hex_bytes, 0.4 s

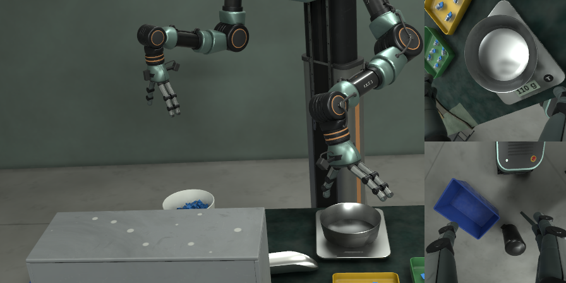R -244 754 2033, 0 100 0, 61 0 -80, 126, tips 0 -75 146, 12 74 147, -12 74 147. L 262 812 1415, 21 94 -27, -57 34 75, 126, tips 0 100 127, 12 -101 130, -12 -100 130. Camera 1659, -4 40 91, 99 11 0

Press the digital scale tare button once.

8017FF8008008008000008008008008008008008008008007FE6DF4E680080080000680080F7FE800800800800800800
